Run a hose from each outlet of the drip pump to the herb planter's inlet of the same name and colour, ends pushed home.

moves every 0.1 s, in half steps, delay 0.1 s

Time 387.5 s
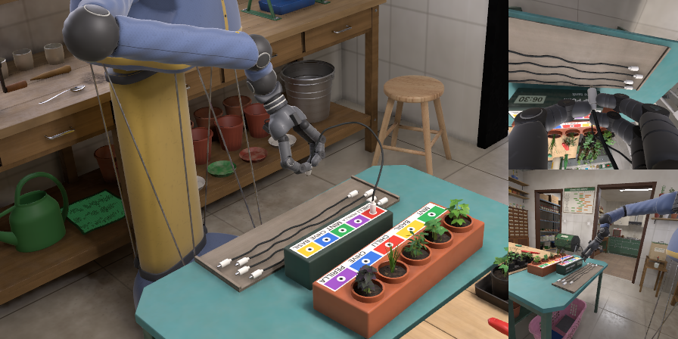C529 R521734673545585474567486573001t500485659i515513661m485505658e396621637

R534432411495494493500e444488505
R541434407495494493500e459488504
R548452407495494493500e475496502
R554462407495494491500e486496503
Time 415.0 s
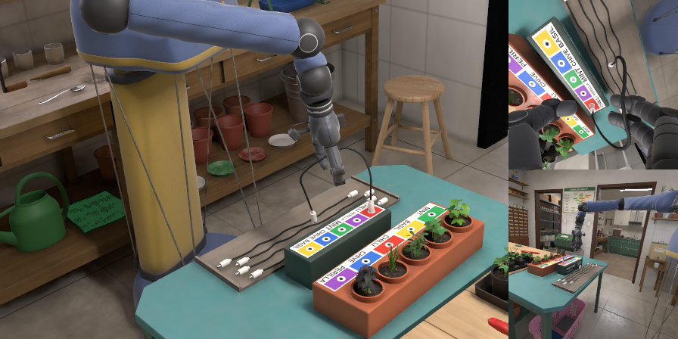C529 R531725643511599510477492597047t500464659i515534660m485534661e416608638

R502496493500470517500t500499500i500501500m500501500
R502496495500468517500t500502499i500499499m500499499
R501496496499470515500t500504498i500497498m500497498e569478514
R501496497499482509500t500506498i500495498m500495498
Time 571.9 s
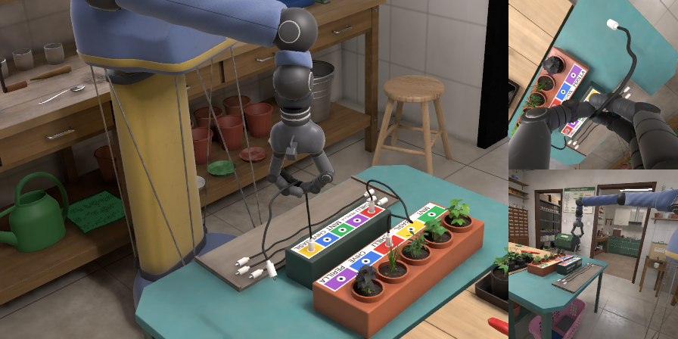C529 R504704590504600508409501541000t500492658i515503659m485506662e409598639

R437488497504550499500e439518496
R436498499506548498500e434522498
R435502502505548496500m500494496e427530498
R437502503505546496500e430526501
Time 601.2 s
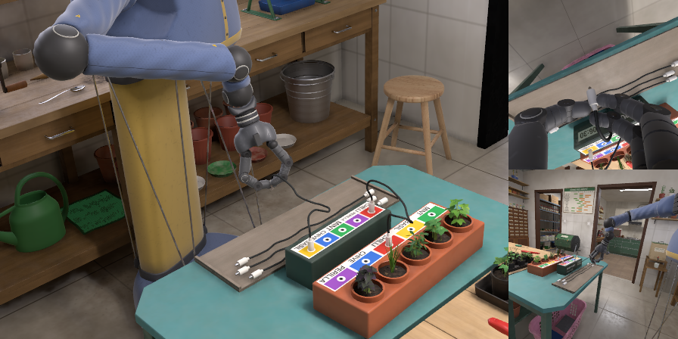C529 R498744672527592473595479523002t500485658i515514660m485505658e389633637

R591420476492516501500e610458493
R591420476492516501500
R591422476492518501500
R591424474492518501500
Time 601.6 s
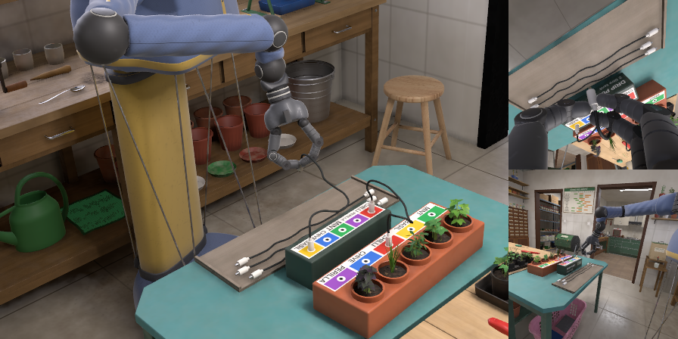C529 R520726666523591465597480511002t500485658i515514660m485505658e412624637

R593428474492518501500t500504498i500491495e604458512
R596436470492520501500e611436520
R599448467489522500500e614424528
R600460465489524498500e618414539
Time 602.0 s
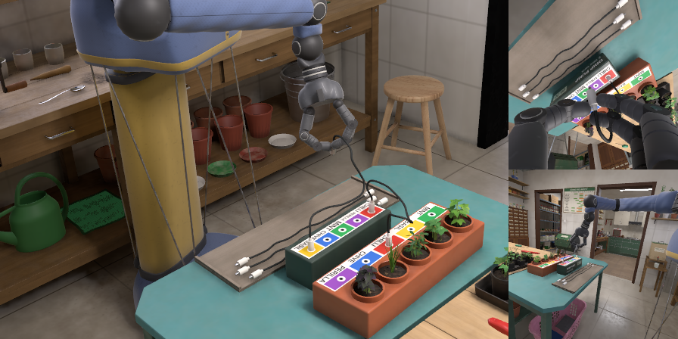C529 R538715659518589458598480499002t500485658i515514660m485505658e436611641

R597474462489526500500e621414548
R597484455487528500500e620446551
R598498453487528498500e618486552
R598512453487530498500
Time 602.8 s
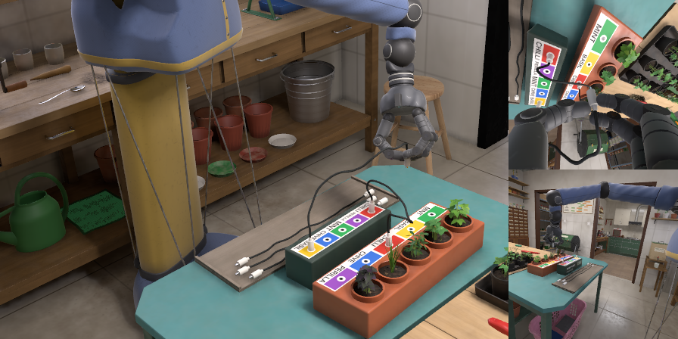C529 R578720638496581441589477462002t500485658i515514660m485505658e488601666

R522588477491514499500e567556544
R507594483493510498500e548576528
R495592487495508498500e528580513
R483580483497506499500
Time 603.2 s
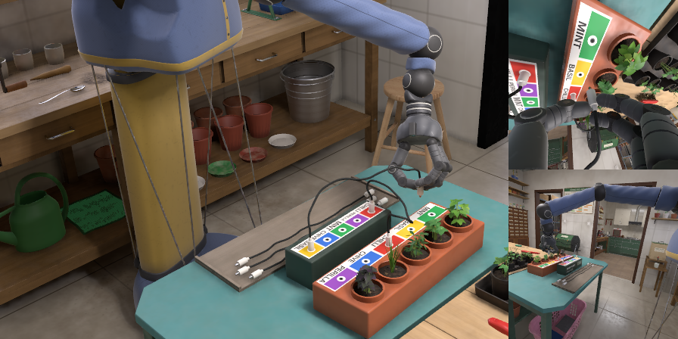C529 R580741633490578438585474454002t500485658i515514660m485505658e499614673

R474558480
R469536479499500498500t500503499e479542478
R471518483e480526479
R482506491
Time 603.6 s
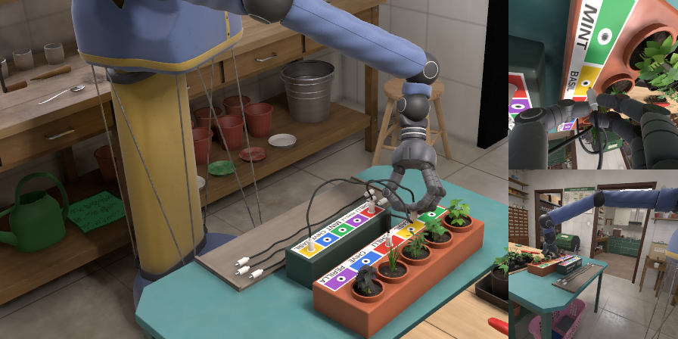C529 R575749629490577438584473453002t500485659i515514660m485505658e495621670

hold
hold
R503504503498500505500
R503508501495500510500
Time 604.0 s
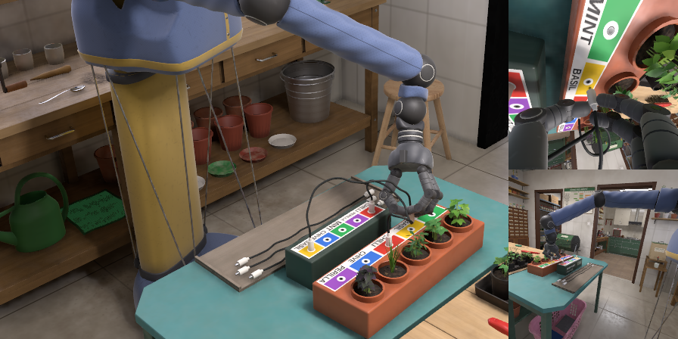C529 R575749628489577437585474454002t500485659i515514660m485505658e496621671

R501510502
R501506504499500503500
R499502503
R499498503498500501500
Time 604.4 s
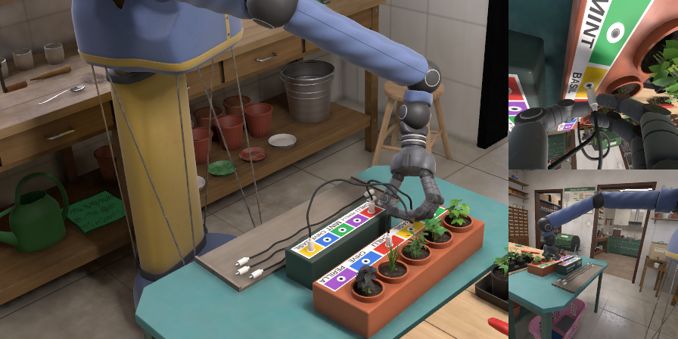C529 R575751628486576436586477454002t500485659i515514660m485505658e499624673

R499496503
hold
hold
hold
hold
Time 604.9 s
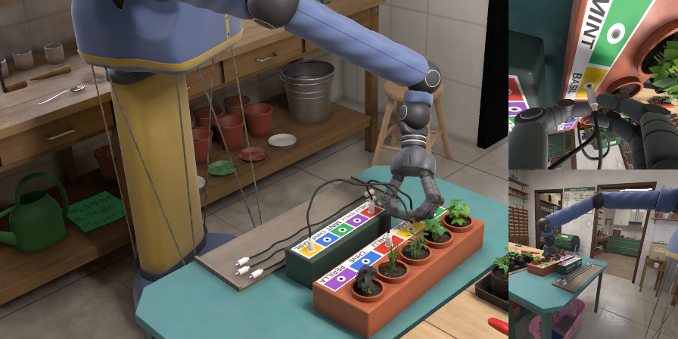C529 R575751628486575436586477454002t500485659i515514660m485505658e499624673

R499494503
Ri500490494
hold
hold
R497500503t500506497i500489493m500497498
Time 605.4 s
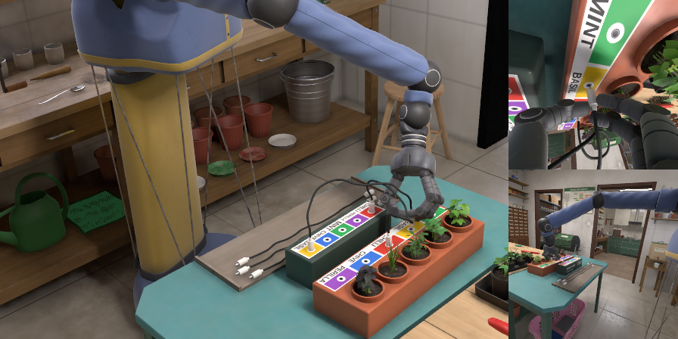C529 R575751628486575436586477454002t500485659i515513660m485505658e499624673

R498502505498500501500t500508496i500488493m500496498
R498506505t500509496i500487493m500495498
R499508503m500497499
R499506503i500486493
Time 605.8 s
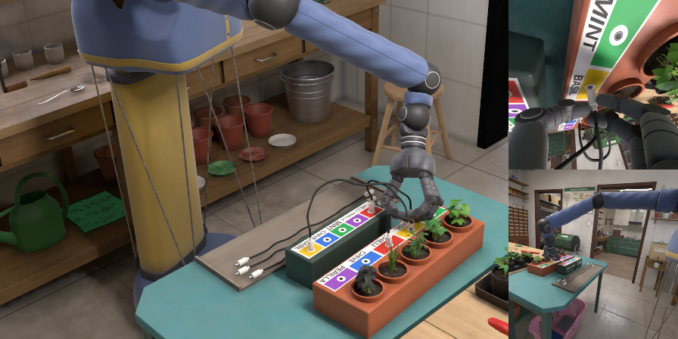C529 R575753628486575435586476454000t500486658i515513660m485501656e500625674

hold
hold
hold
Rt500510495i500484491m500498499
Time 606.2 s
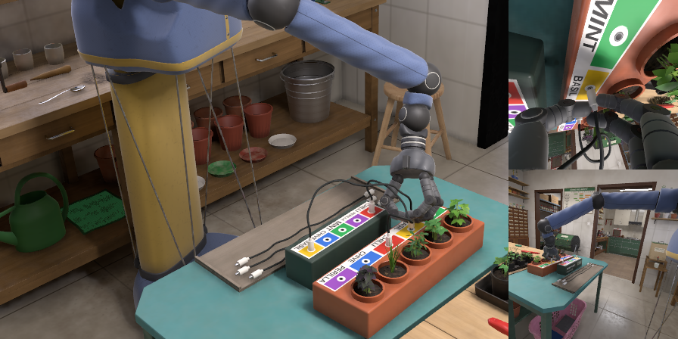C529 R575753628486575435586476454000t500486658i515513660m485501656e500625674

Rt500517490i500479487m500492495
Rt500519489i500477486m500491494
Rt500519488m500491494
Ri500476486
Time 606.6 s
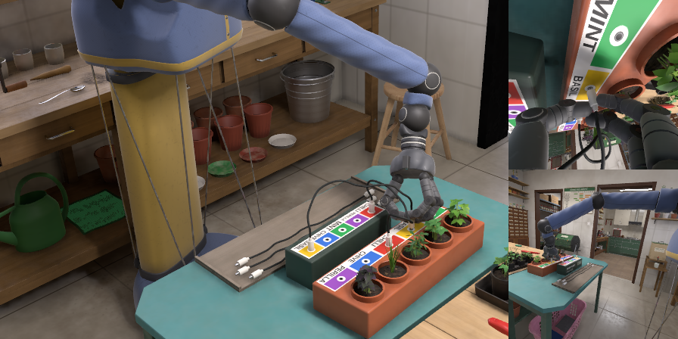C529 R575753628486575435586476454000t500487658i515514659m485499655e500626674

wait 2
R497506503
R497510503
R498510505
hold
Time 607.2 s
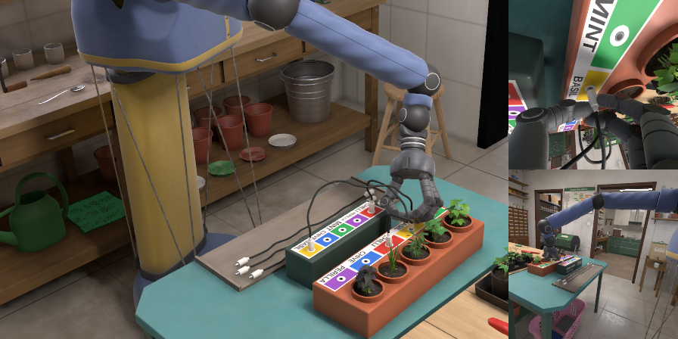C529 R575753628486575435586476454000t500487658i515514659m485498655e500626674

hold
hold
R498512505
R496514506
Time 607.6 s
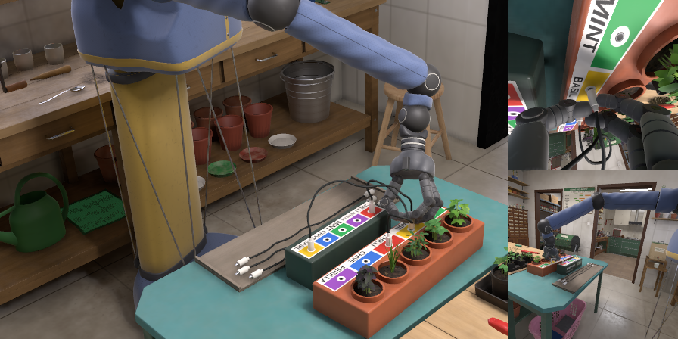C529 R575753628486575435586476454000t500487658i515514659m485498655e500626674

R496514506
Rt500520486i500478489
hold
hold
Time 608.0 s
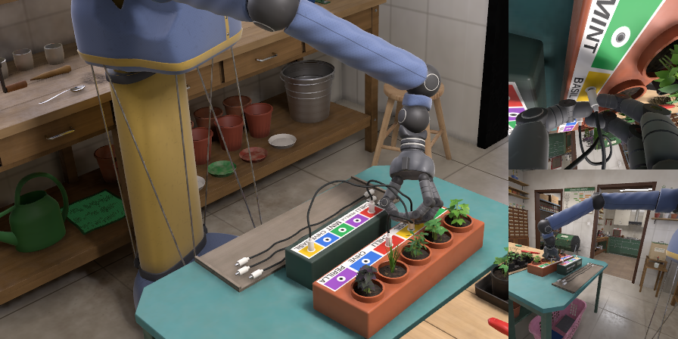C529 R575754628486575435586476454000t500488657i515514659m485498655e500626674

R496516506
R496520506
hold
hold
hold
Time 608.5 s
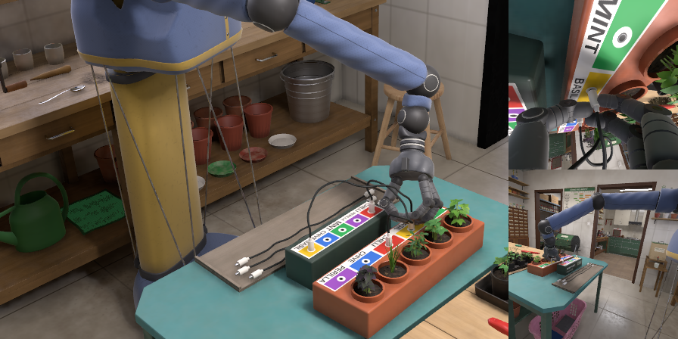C529 R575754628486575435585476454000t500488657i515515659m485498655e500627674

R496520508
R496522508
hold
hold
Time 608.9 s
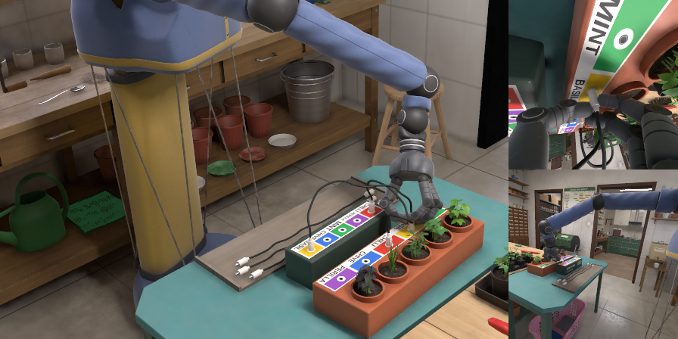C529 R574755628486575435585476454000t500488657i515515659m485498655e500627674

hold
R498506505t500510494i500487496m500496498
R497498503t500500499i500499500m500499500
R497498503t500499500i500501500m500502500
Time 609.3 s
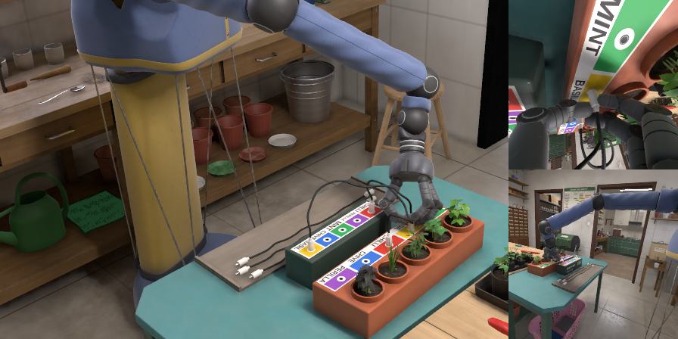C529 R575755628486575435586476454000t500487657i515516659m485498656e499627673

Rt500498500i500502500m500503500
Rt500497500i500503500m500504500
Rt500492500i500507500m500513502
Rt500490500i500509500m500517503
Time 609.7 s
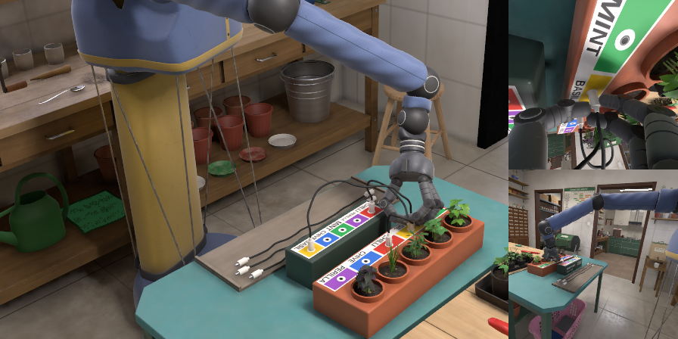C529 R574755628486575435586476454009t500482657i515521659m485506656e499627673

Rt500494501i500508501m500516504
Rt500498501i500501501m500511503
Rt500499501m500508502
R499494504i500497500
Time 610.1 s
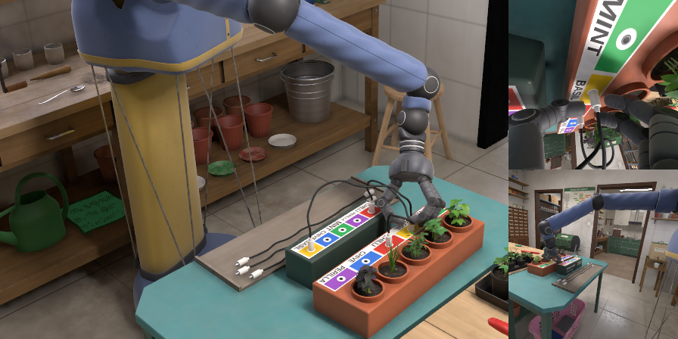C529 R574755628486575435586477454022t500477658i515524660m485519660e499627673

R501492508
R504486522
R509480537i500499500e515494514
R522476551e528494526
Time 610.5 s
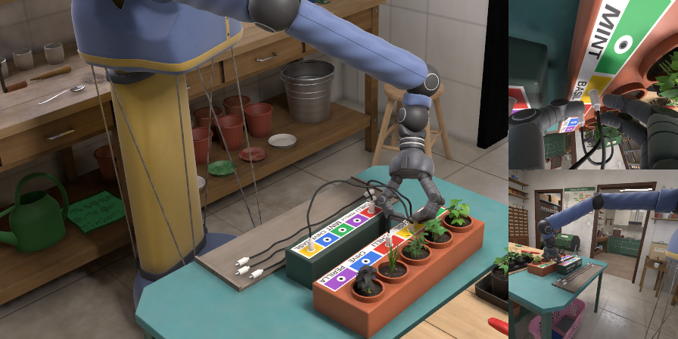C529 R575753632486575435586476454024t500476659i515523660m485522660e500625674

R535476564t500501500e539502537
R546478571i500499500m500499500e545510543
R551478571e550508552
R553478571t500502499i500498499m500498499e552506558
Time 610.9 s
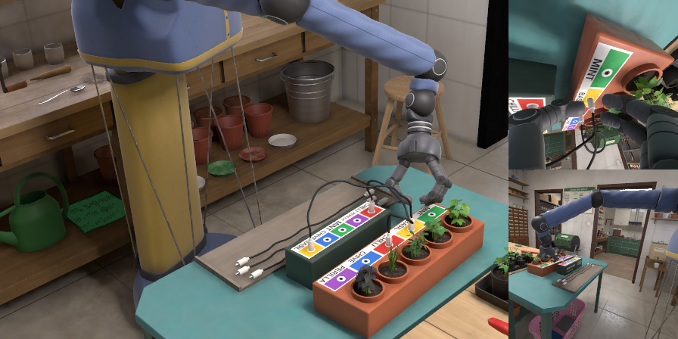C529 R586748648486575435586476454022t500477658i515522660m485522660e509624683

R549478567t500499500i500499500m500499500
R531486544t500501500
R510494516
hold
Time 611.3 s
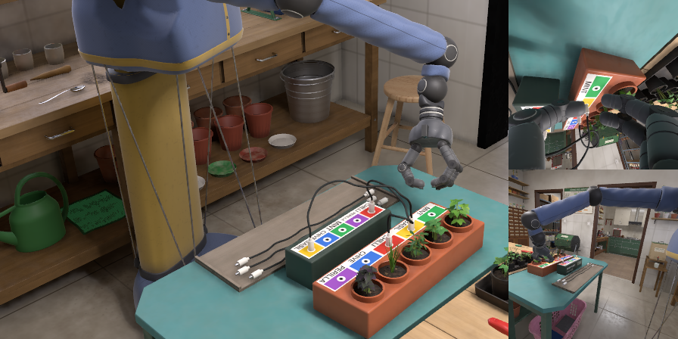C529 R592746655486575435586477454021t500478658i515521660m485521660e515624690

hold
R488456521501500497500
R479414542505500496500t500499500e488412491
R469396551509500497500e483382493
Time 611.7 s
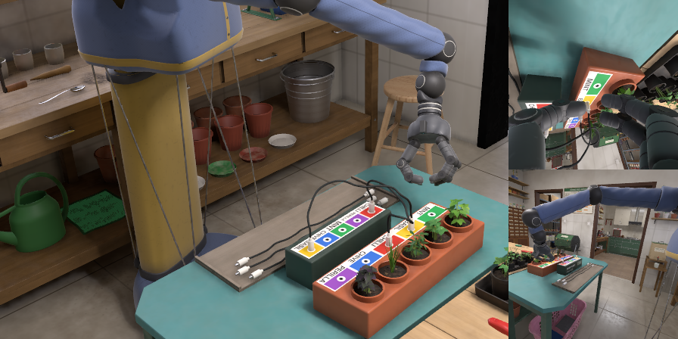C529 R590738659487576436585476454020t500478658i515521660m485521660e513615689

R459404559512500498500e476392492
R444424571514500497500e466396489
R427448583520500495500e449430465
R414472588521500495500
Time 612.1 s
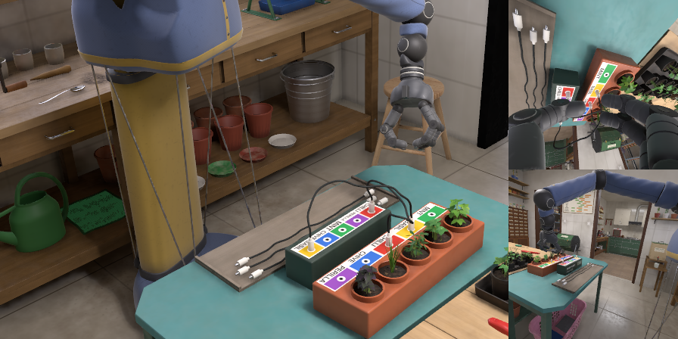C529 R576722676492583445585477453021t500477658i515521660m485521660e505592684

R404488589523500494500
R395498582525500493500e420492431
R389502565525500493500e407500423
R383508535525500493500e386508413
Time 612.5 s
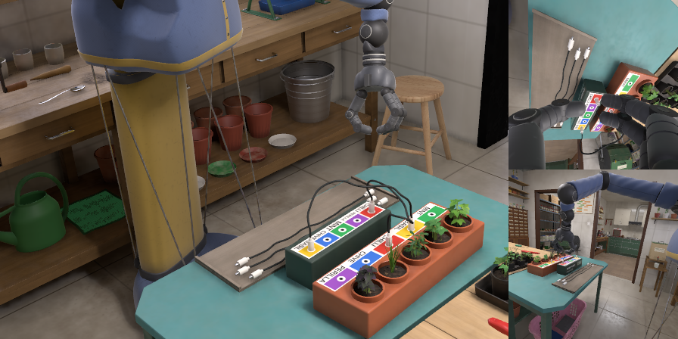C529 R554722691498591460584480450021t500477658i515521660m485521660e487589669

R382512503523500494500e371516410
R387516474520500495500e361522413
R396518452518500496500e353526420
R404520438516500497500e350528430
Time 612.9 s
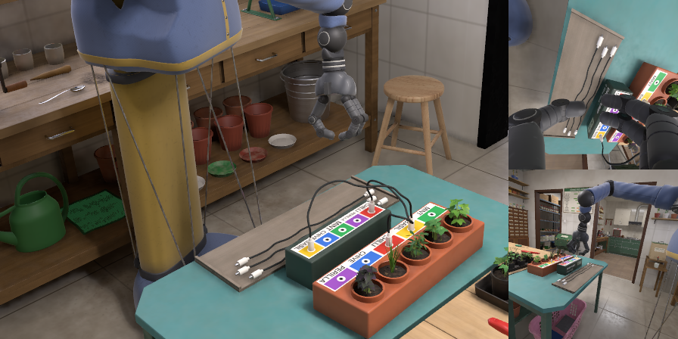C529 R533726686502596471584483448021t500477658i515521660m485521660e459592652

R410520430511500496500e347530440
R411520423509500497500e346538448
R410518419511500496500e339538459
R409520418511500496500e339538470
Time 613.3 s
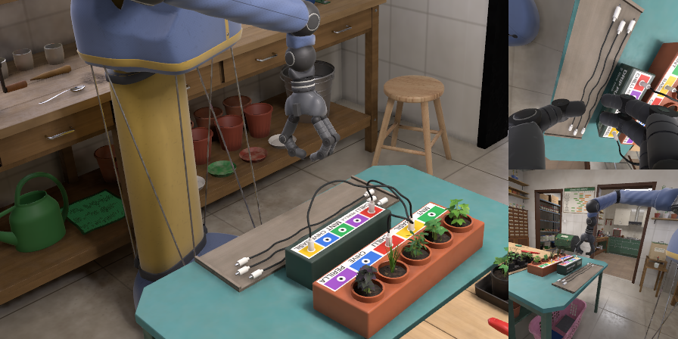C529 R514731669505598479584485447021t500477658i515521660m485521660e425599641

R408522420509500497500e340540480
R410522419509500497500e348546490
R413526421508500497500e355546498
R415532422506500498500e370542506
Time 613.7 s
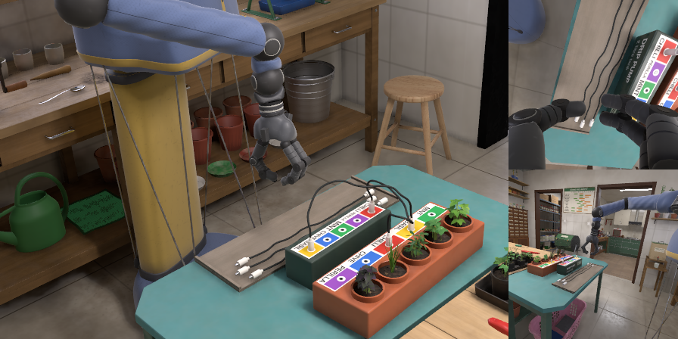C529 R494737651507599487583487446021t500477658i515521660m485521660e393607638

R421542426504500499500e391542509
R427548430502500499500e410538510
R431556437e434534511
R441562447e450530509
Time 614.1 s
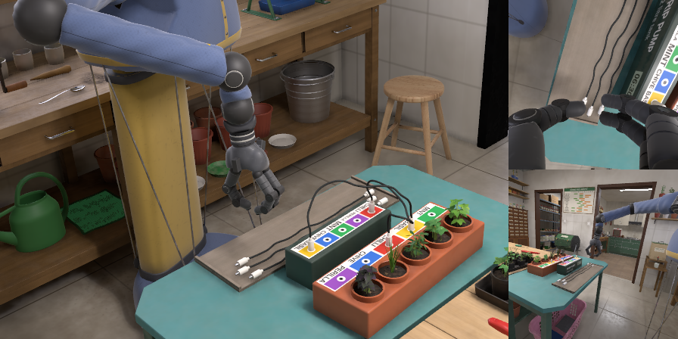C529 R478748636508599490583488446021t500477658i515521660m485521660e373615640

R463566467e478526504
R482564485e508518497
R495540498e508512497
Re502506499
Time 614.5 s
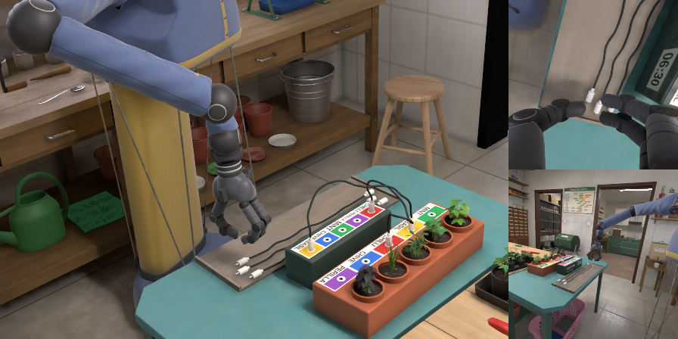C529 R472761630508599490583488446021t500477658i515521660m485521660e372619640

hold
hold
hold
hold
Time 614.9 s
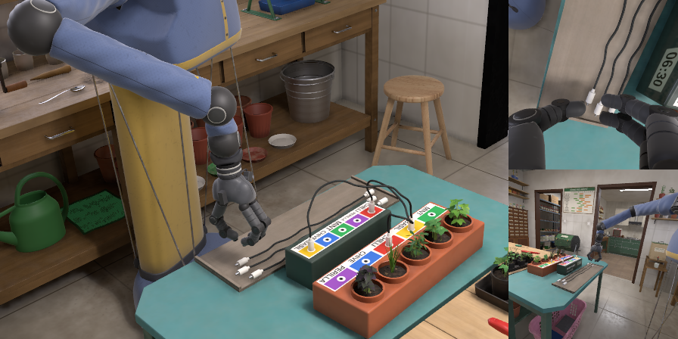C529 R472761630508599489583487446021t500477658i515521660m485521660e372619640

hold
R501498504
hold
hold
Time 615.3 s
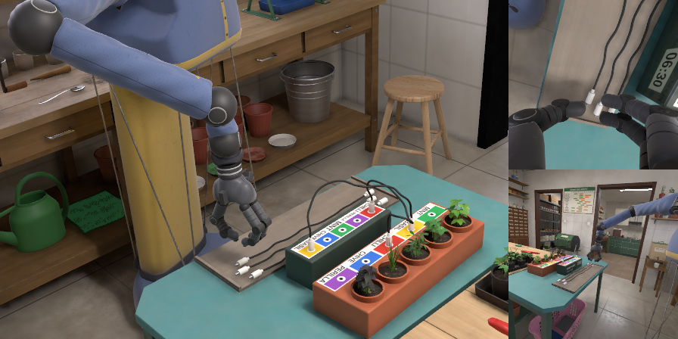C529 R473761630508599489583487446021t500477658i515521660m485521660e372619640

R501498502
R501516502e504514499
R501536502499498498500e505530496
R501542502e503536497
R499538503
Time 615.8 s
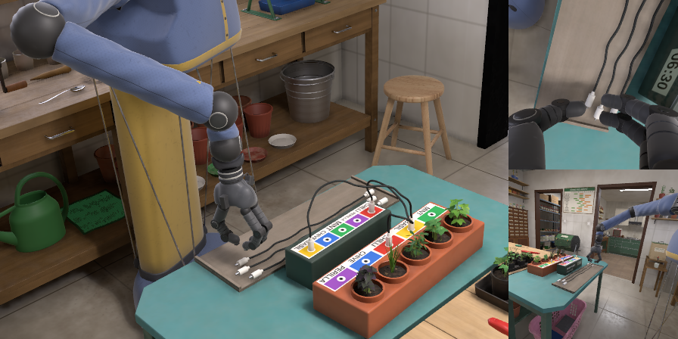C529 R473766630509599489584487447021t500477658i515521660m485521660e374624640

R499530503
R501520502e499526503
R499516503e499530503
R497516503e503522501
